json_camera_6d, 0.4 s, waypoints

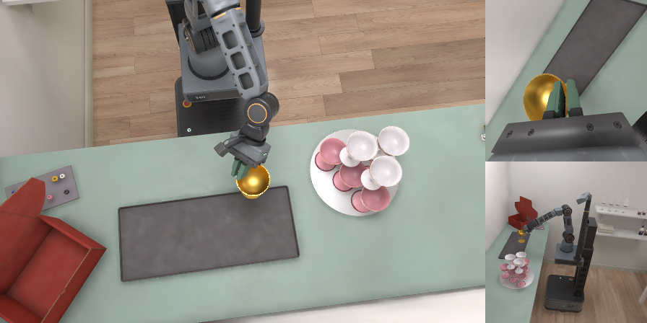R -7 28 914, -28 81 51, -79 -50 36, 8. Base. Camera 1165, 0 -26 -96
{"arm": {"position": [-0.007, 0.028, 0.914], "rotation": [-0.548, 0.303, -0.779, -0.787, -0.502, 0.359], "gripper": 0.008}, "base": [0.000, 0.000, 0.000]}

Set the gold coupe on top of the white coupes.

{"arm": {"position": [0.127, -0.008, 0.870], "rotation": [-0.386, 0.434, -0.814, -0.919, -0.256, 0.299], "gripper": 0.000}, "base": [0.000, 0.000, 0.000]}
